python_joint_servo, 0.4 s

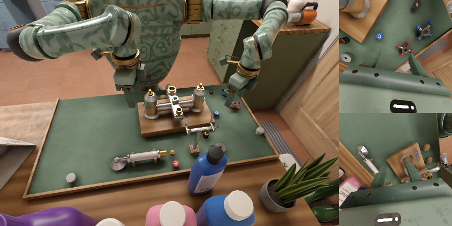R joints 105 18 -77 90 -132 131 130, 494 -51 1061, 0 1 -100, -97 24 0, 54. L joints 121 61 -111 108 -113 102 -136, 473 323 979, 0 0 -100, -52 85 0, 75. Torso joints 280. Base. Camera 892 -19 1440, -63 13 -76, 17 98 3
right.servo_j([1.839, 0.314, -1.346, 1.570, -2.307, 2.284, 2.265])
right.gripper.move(0.054)
left.servo_j([2.111, 1.071, -1.945, 1.882, -1.969, 1.776, -2.376])
left.gripper.move(0.075)
torso.move(0.280)
base.move(0.000, 0.000, 0.000)

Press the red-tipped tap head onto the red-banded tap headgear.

right.servo_j([1.803, 0.402, -1.375, 1.556, -2.314, 2.230, 2.187])
left.servo_j([2.083, 1.077, -1.971, 1.851, -1.979, 1.733, -2.517])
